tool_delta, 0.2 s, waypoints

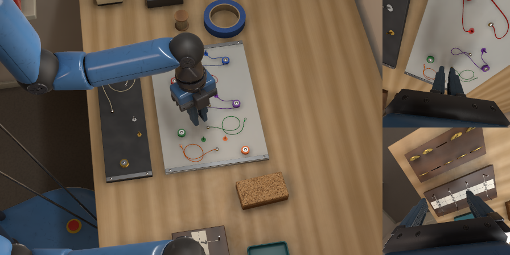R -35 1279 317, 0 100 0, 7 0 100, 94. L -12 1322 745, 10 98 -17, 87 0 50, 13. Base. Camera 1372, -2 88 48, 100 2 0

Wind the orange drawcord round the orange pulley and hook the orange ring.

R500500500 L480457507502501506500 B500500500
